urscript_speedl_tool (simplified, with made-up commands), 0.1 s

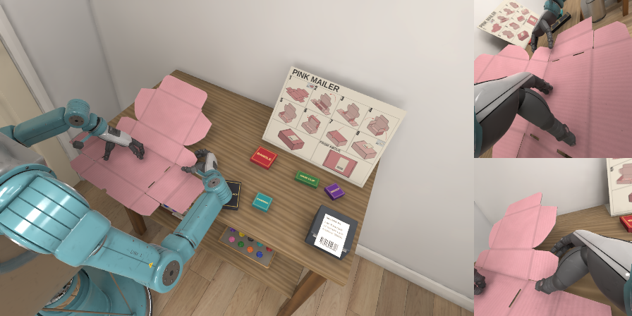R -99 813 659, -75 50 43, 50 0 87, 68, tips 15 5 125, 21 88 125, 4 88 125. L -342 820 668, -6 100 -1, -98 -6 -20, 96, tips 15 12 123, 21 -106 124, 4 -106 125. Base. Camera 841, 6 76 64, 100 -8 0

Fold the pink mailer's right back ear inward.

right: speedl(in_tool([0.030, -0.115, -0.013, -0.08, 0.00, 0.04]), a=5)
right: rq_move(76)
right: set_thumb([0.000, 0.000, 0.000])
right: set_index([0.000, 0.000, 0.000])
right: set_middle([0.000, 0.000, 0.000])
left: speedl(in_tool([0.000, 0.000, 0.000, 0.00, 0.00, 0.00]), a=5)
left: rq_move(0)
left: set_thumb([0.000, 0.000, 0.000])
left: set_index([0.000, 0.000, 0.000])
left: set_middle([-0.005, -0.009, -0.006])
set_base([0.000, 0.000, 0.00])
